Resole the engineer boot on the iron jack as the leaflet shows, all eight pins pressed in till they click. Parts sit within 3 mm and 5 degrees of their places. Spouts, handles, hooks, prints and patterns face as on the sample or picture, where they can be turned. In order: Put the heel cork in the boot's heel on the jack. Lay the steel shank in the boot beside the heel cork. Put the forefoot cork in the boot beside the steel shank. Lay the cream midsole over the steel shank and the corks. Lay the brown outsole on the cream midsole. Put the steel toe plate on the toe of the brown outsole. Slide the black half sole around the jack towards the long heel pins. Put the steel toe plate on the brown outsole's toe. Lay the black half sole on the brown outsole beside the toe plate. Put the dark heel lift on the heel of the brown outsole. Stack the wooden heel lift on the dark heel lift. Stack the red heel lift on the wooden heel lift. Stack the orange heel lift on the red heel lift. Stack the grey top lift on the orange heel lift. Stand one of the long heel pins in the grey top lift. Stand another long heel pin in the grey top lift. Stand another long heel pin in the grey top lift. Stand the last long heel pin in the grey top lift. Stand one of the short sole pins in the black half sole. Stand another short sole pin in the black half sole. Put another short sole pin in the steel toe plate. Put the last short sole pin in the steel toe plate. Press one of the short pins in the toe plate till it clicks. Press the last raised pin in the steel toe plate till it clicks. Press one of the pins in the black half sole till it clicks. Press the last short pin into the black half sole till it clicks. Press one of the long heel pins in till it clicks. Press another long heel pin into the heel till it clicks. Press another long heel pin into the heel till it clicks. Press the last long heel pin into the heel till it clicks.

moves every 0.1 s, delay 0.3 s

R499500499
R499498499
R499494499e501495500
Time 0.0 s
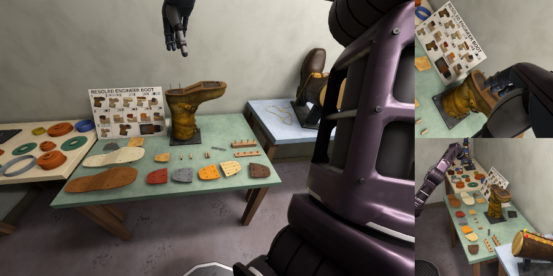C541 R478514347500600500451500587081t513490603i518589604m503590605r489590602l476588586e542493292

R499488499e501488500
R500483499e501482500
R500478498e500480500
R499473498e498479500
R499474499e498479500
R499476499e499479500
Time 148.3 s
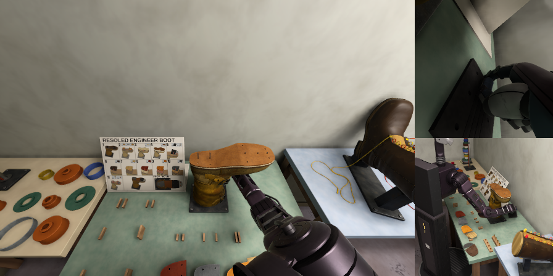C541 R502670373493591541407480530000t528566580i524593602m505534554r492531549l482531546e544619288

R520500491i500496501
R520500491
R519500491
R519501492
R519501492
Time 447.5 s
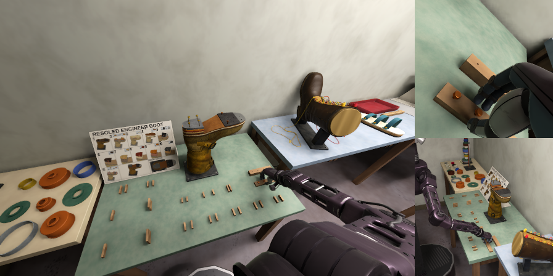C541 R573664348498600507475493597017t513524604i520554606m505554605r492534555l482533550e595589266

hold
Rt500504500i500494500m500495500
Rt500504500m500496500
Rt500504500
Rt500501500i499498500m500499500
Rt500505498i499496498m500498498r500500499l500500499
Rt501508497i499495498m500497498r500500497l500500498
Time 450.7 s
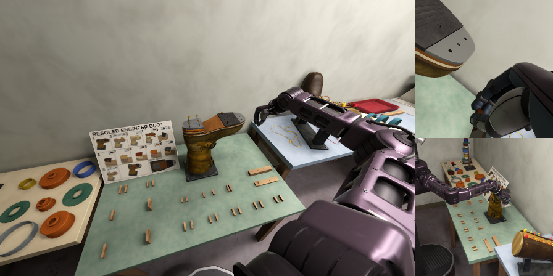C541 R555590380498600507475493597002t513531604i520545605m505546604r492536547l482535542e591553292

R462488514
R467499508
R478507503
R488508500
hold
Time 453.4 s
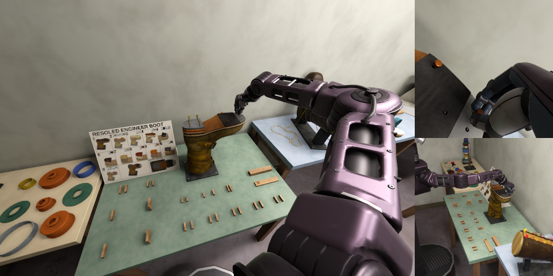C541 R534584390498600507475493597002t513530604i519545605m505546604r491536547l482535542e575537307

Rt500501500i500501500m500499500
R499500499t500498500i500502500m500502500
Rt500496500i500504500m500505500
Rt500495500i500505500m500505500
hold
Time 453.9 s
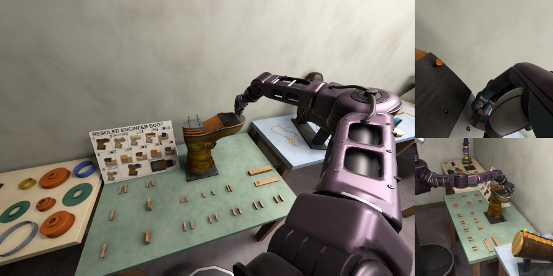C541 R534584390498600507475493597003t513530604i520545605m505546604r491536547l482535542e575537307

Ri500502500
Rt500496500
hold
hold
R499494499
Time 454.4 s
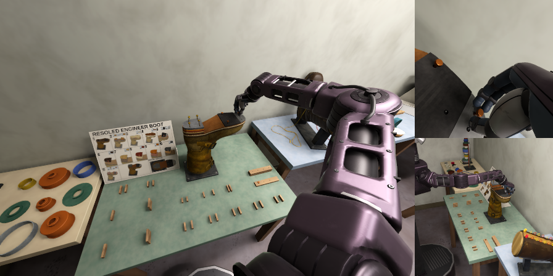C541 R534584390498600507475493597012t513526603i520550605m505551604r491536547l482535542e575537307

R499483498t500498501
R500473498t500501501i500503500m500502500r500499502l500499502
R501470498r500499503
R508477497i500503500r500498506l501498505
R521488494m500501500r500500504l500500503
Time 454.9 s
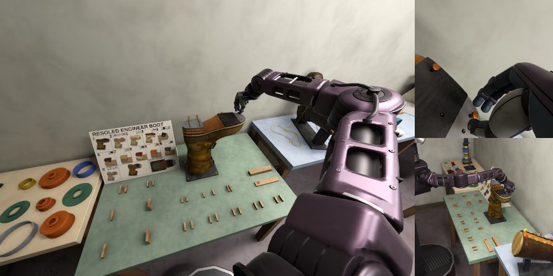C541 R534580390498600507475493597015t512523604i520550605m505551604r491536547l482535542e575536306

R533501490r500500503l500500502
R539511486m500501500r500500502l500500501
R536521483m500501501l500500501
R528531479i500501500r500500502
R520540476500501499500t500499500l501500501
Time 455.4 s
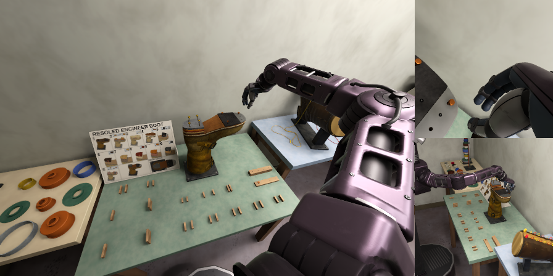C541 R544574387498600507475493597016t513525604i520554605m505554604r491535553l481534547e579536302

R514545475r500500501l501500501
R510547475r500499501
R508548474l500500501e513535477
R507548474
R506548474
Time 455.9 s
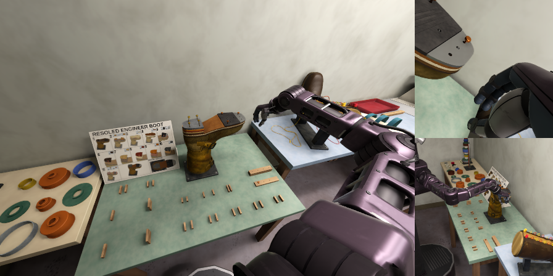C541 R557593376498600507476492597018t512524604i520555605m506555605r491535555l482534548e591554292

R505548474
R506549474
R506549474e504520477
R506549474
R507547474
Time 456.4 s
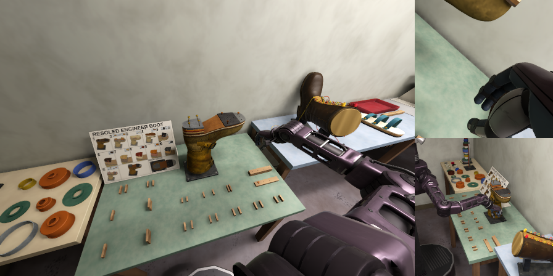C541 R560618363498600507476492597018t512524604i520555605m506555605r491534555l482533549e597571279

R507548474
R507543477
R506537481
R503529487
R501523494
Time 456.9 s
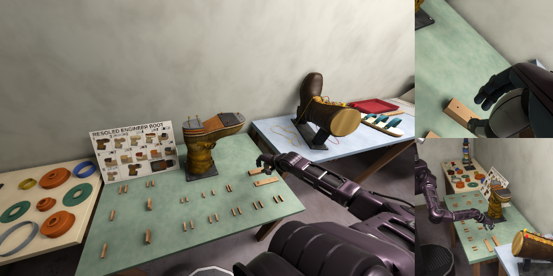C541 R564644350498600507476493597018t512524604i520555605m506555605r491534555l482534549e598583267

R499515499
hold
R499501500
hold
hold
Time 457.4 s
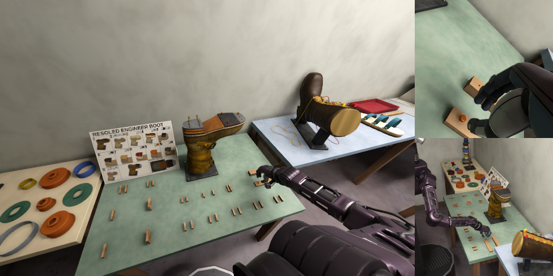C541 R565656346498600507476493597018t512524604i520555605m506555605r491534555l482534549e595590262

hold
hold
R499500501
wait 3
R498509499
R497519498499499500500
R497520498
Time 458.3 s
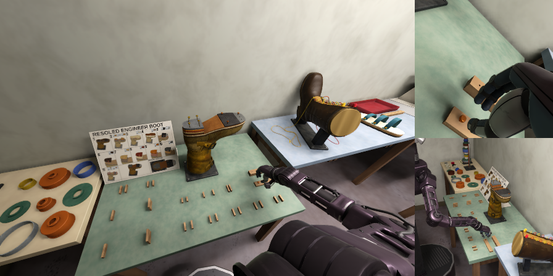C541 R566656346498600507476493597018t512524604i520555605m506555605r491534555l482534549e595590262

R498515499
R499508500
hold
R499500499
hold
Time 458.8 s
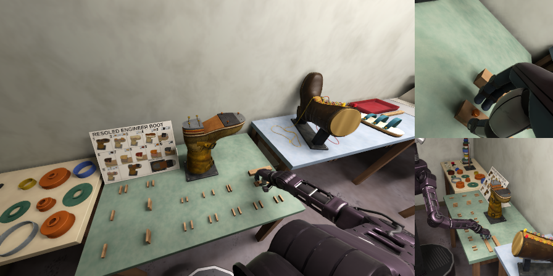C541 R565664345498600506475494597018t512524604i520555605m506555605r491534555l482534549e593593263

hold
Rt500504500i500496500m500495500l501499501
hold
Rt500504500m500494500
Rt500504500i500496500m500496499
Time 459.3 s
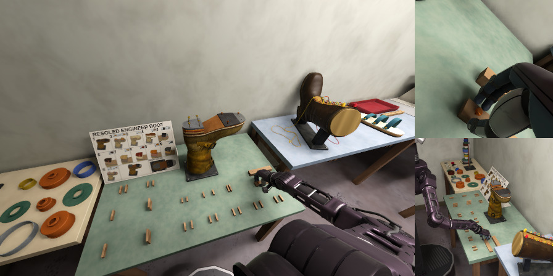C541 R565664345498600506475493597018t512524604i520555605m506555605r491534555l482533549e593594263

Rt500504500i500496500
Rt500501500i500501500
Rt500505498i500499499m500496499r500500499l500500499
Rr500500497l500500498
Rt500503499i500499500m500497500
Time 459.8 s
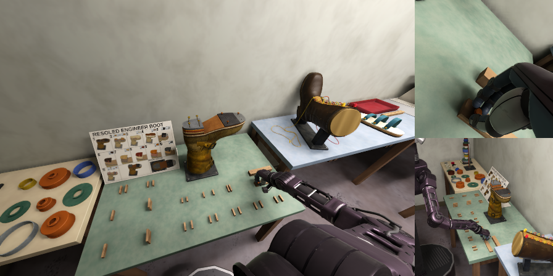C541 R565664345498600506475493597006t513529605i520548605m506548605r491534556l482533550e593594263

Rl500500498
Rm499498499r500501498
R499500500i500499500l500501498
hold
R499498500t500503499m500498499r500500499
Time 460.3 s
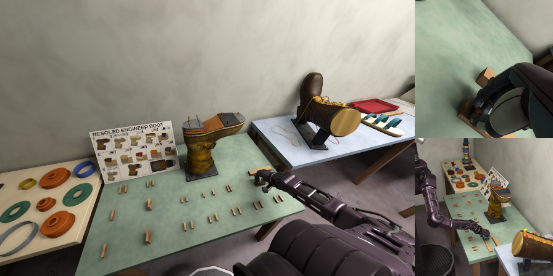C541 R565664345498600506475493597004t513531604i520549605m506546606r491534553l482533548e593594263

R499490500
R499480501
R496471505
R493465510t500504499i500498499m500497499r500501499
R491457515l500500499
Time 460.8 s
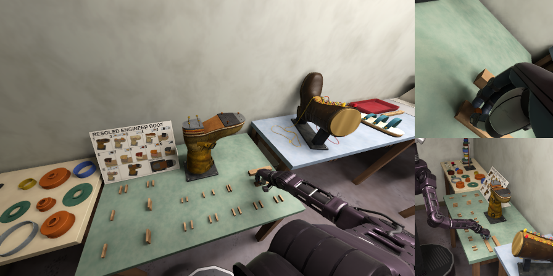C541 R565662345498600506475493597004t513531604i520548605m505546605r491534551l482534546e593593263

R490451519
R491448521r500500499l500501499
R492447522i499499500r500500499
R494446522
R494446522t499504499
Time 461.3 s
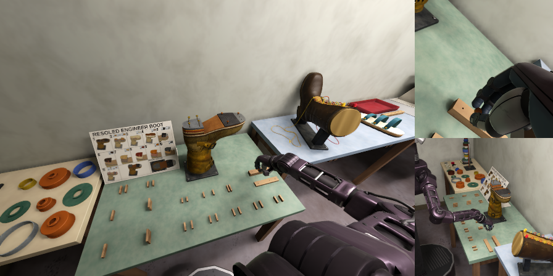C541 R562641352498600506475493597003t513531604i520548604m505546605r492535550l482534545e597584267

R494446522
R494447521
R494446521
R493446522
R490447522
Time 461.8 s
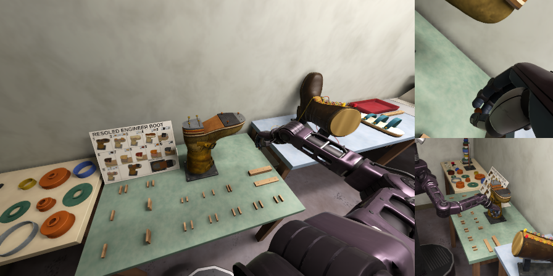C541 R559613364498600506475494597003t513531604i519548605m505546605r492535549l482535545e597572278

R486448521
R479454519t500505498m500496498r500500499
R473462517i500498499l501500499
R467477512e482470518
R465491507e483481516
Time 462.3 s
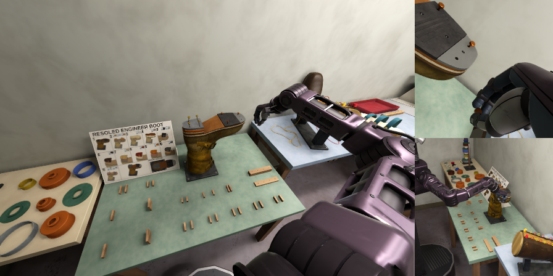C541 R554586375498600506475494597003t513531604i519548605m505546605r492535549l482535545e592556290

R471503503
R480508500
R490507499r500501499
hold
hold
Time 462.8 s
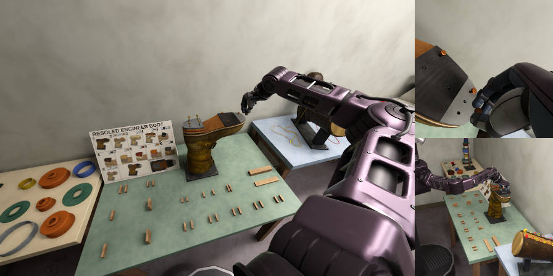C541 R539578380499600506475494597003t513531604i520548604m505545605r492535549l482535544e584541299

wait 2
R498503499
R498506498
R498508498
R498508499
R499505499
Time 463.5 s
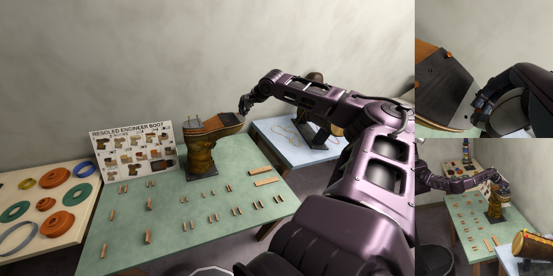C541 R537580380498600506475493597003t513531604i520548604m505545605r492536548l482535544e583541300

R499502499
hold
hold
hold
R499501499
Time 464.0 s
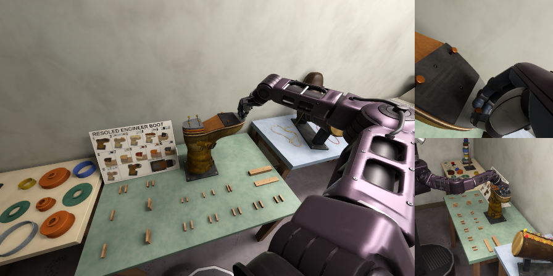C541 R537583380498600506475493597003t513531604i520548604m505545605r492536548l482535544e583542300

R499503499
hold
R500502499
Rt500506499i499498500m499495498
Rl500500499
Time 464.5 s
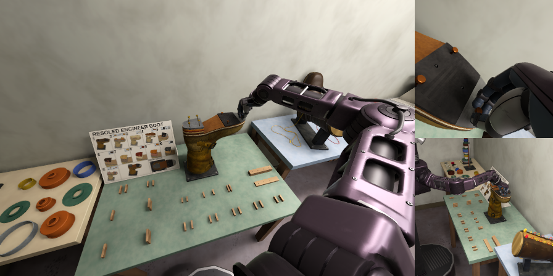C541 R537584380498600506475493597002t513531603i520548604m505545605r492536548l482535544e583542300

Rr500500499
Rt500503499i500499499m500498499
Rt500500499i500500499m500501500r500500501l500500501
Rt500498499i500502500m501503500r500500501
Rt500496499i500505500m501505500
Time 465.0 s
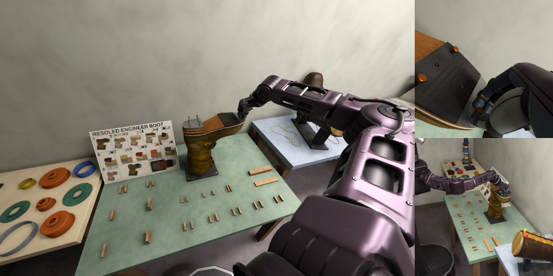C541 R537584380498600506475493597002t513531604i519547605m505544604r492536548l482535543e583542300

Rt500496500
hold
Rt500497501i500501500
Rt500497501
hold
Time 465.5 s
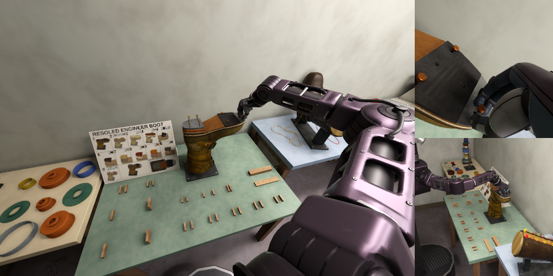C541 R537584380498600506475494597009t513528603i519551604m506548604r492536548l482535544e583542300

Rt500497501
R499494499
R499484499
R499474499t499500500m500504500r500500501l500500501
R499470499i501501501m500504501r500500503
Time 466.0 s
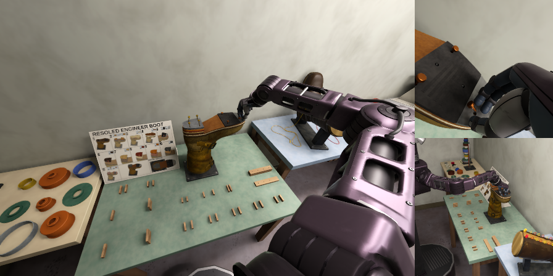C541 R537584380498600506475494597012t513527604i519552604m506549604r492536548l482535544e583542300

R500477499502500500500m500504501r500498505l501498503
R501489499505500501500t500499500i500501501l500499503
R502499498506500501500i500501500r500500502
R502502498507500501500r500500502l500500501
R501502498507500502500l500500501
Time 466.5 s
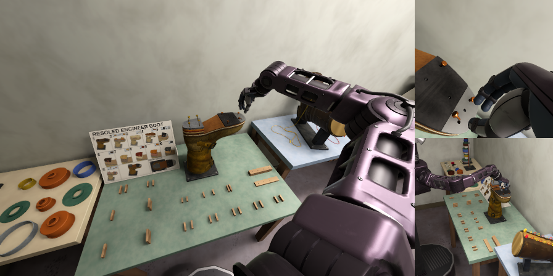C541 R537573380498600507475493597016t512525604i520553605m506553605r492535551l482534545e583539300

R500502498507500502500l500500501
R500503498507500502500r500500501l500500501
R500503498507500501500l500500501
R500502499507500501500l501499502
R499502498507500502500
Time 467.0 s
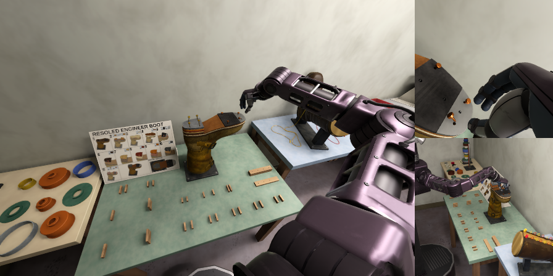C541 R538574380495598519475480595017t512524604i520554605m506554605r492534554l482533548e587544296

R499503498508500503500
R499504498509500503500
R499505498511500503500
R499506498513500503500
R499507498512500503500
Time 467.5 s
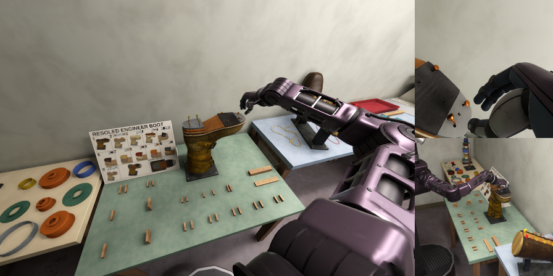C541 R538575380492595532476467592017t512524604i520554605m506554605r492534555l482532550e590550293

R498506498509500502500
R498504498506500502500
hold
hold
hold
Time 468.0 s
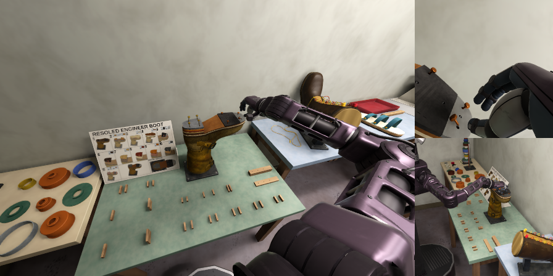C541 R538578380488586549478449583017t512524604i520554605m506554605r492534555l482532550e593559289

Rt501500500i500501500
Rt512504500i501509501m500505501r500500501
R499500499t533520493i502533498m500524504r500498512l500499503
Rt541535481i502552488m499550498r497519539l497506523
Rt531547468i501551479m498560486r493562541l489535537
Rt504548462i500533480m498550477r493588512l481563522
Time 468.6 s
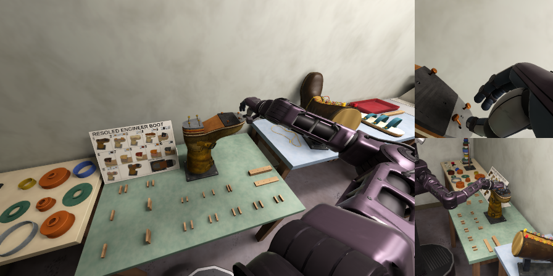C541 R538578380487585551479447582020t519526604i521559606m506557606r492534556l482532550e594560288

Rt495531474i500517486l485564499
Rt491515488i500505496m499508494r500526488l495540486
Rt496503498i497492508m499493506r501503497
Rt496490507i492466522m499459518r501482511l501496503
Rt491477511i493440522m500424501r503441509l506468513
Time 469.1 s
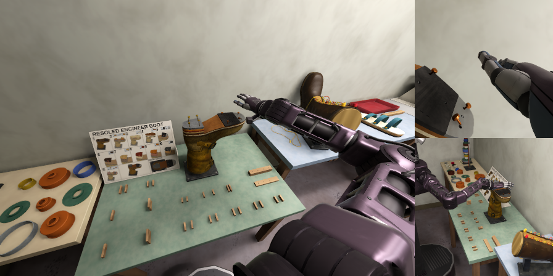C541 R538579380487585551479447582026t552584564i522619584m504626588r485617587l465595579e594560288

Rt482466508i496434512m502425473r506422480l513439499
Rt473463498i499456502m502451460r506439459l514441473
Rt479472496i499480497m502483471r504474460l506464464
Rt488485496i500492498r501496481l503491476
Rt495494498i500495499m500499495r500500494l503500491
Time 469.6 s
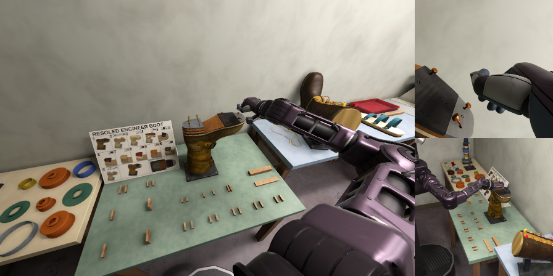C541 R538579380487585551479447582000t536560574i514556608m504545584r490545587l477554584e594560288

Rt497497497m500500496
R498500500t499498498i500499500
Rt498498498i500499500m500500499l501500499
hold
hold
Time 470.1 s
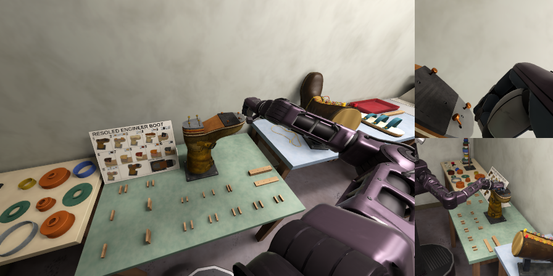C541 R538579380487585551479447582000t519538568i514541605m505536563r492534556l481533551e594560288

R498500500498500496500
R497500500496501493500
R496499501494502489500
R496499501492503487500
R496499501491503485500
R495499501491503484500
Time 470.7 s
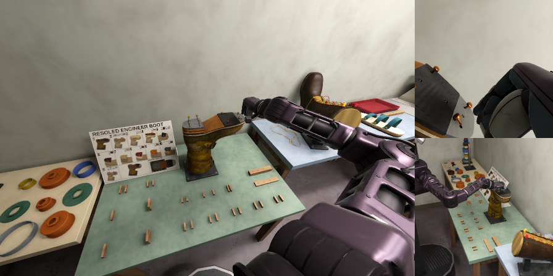C541 R537579380491587549477450584000t517537567i514541605m505536562r492534556l482533550e593557290

R495499501491503484500e482474517
R495499501490503485500e480476517
R495500501490503485500
R495500502491502484500
R496500502491502485500
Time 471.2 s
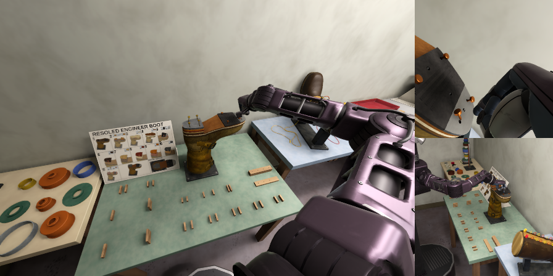C541 R536579380517592535471471591000t517537567i514541605m505536563r492534556l482533550e586544298

R496500501492502487500
R497500500494502489500
R498500500496501493500
R499499499498501496500
R499499499
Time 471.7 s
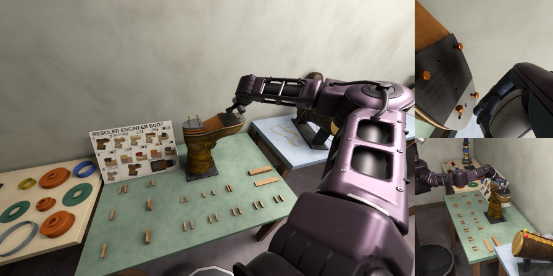C541 R535579381542589518471494595000t517537567i514541605m505536563r492534556l482533550e574532306

hold
hold
hold
Rt500501502i500502501
Rt500499515i499514503
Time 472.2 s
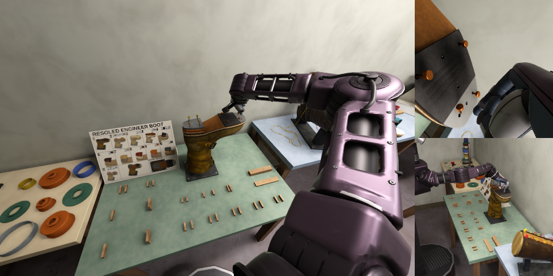C541 R535579381549586514472500596000t517537567i514541605m505536563r492534556l482533550e570530307

Rt498484532i498531503
Rt496464534i498542499
Rt496455521i499536496
Rt497467507l501500500
Rt499483499
Rt500493498
Rt500497499
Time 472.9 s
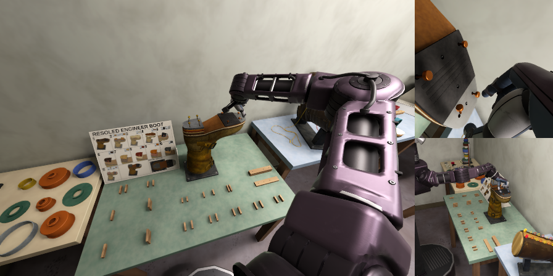C541 R535579381548586514472500596037t514508605i512579607m505536563r492534556l482533550e570530307

hold
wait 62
Rt500508500i500493499
R500500499t500514497i500488493
R500501499500501500500t500516490i500487491
Rt500514487i500489487
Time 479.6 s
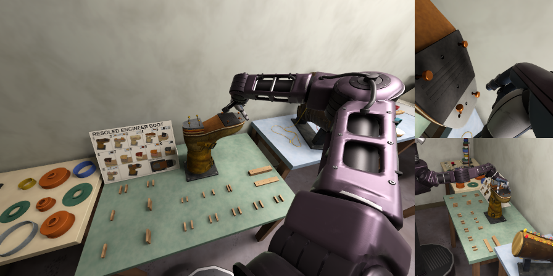C541 R535579381548586514472500596060t513489603i512587604m505536563r492534556l482533550e570530307

R499500499t501511490i501490492
R499500499t501511495i501490496
R499500498500501500500t501510498i501491499e498495499
R500501498t500505499i500499499e498494499
Rt500503499i500498499m500500498r500500498l500500498
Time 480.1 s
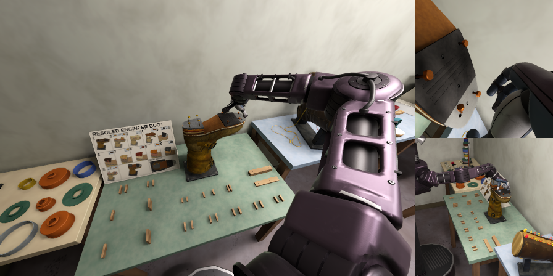C541 R535580381549586514473500596030t513510592i513568592m505536563r492534556l482533550e570530308

R500501499500501500500t501505500i501495500m500501500r500499500l500500499
Rt500502500i500496500m500501500l500501500
Rt500502500i500496500m500500501r500500501l500500501
R499500499t500501500i500498500
R499501499500501500500t500498500i500499500
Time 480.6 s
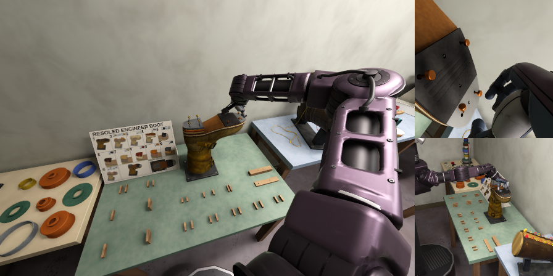C541 R535580381549586513474500597016t514520590i514560591m505537561r492534555l482533549e569528308

R500503499t500502499i500496499m500500498r500500498l500500499
R500504499t500499500i500499500m501500500r499500500l501500500
R500506498t500503499i500497499m500500499r500500499l500500499
R499508498t500500501i500499500m500500501r500500501l500500501
R499509499t500503499i500497499m500500499r500500499l500500499
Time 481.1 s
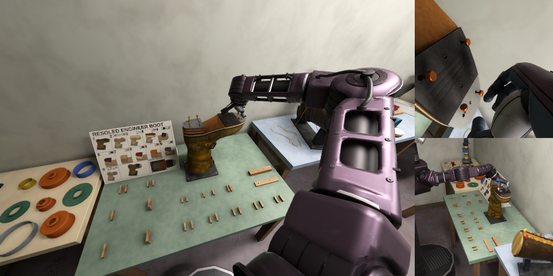C541 R535581381549587512475500597013t514521590i514556591m505537562r492534555l482533550e569528308

R499508499t501500501i500502501m500500501r500500501l500500501
R499507499
R500506499t500499501
R500504499
R499502499
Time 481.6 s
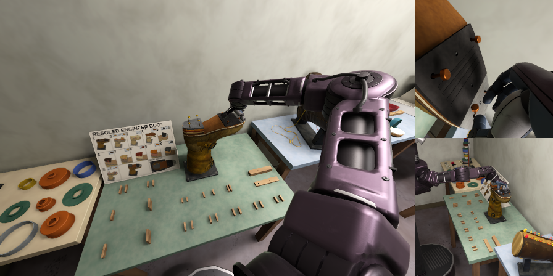C541 R535585381549587512475500597009t514524590i515554591m505536561r492534555l482533549e569530308

R499501499
hold
hold
Rt500505500i500495500
hold
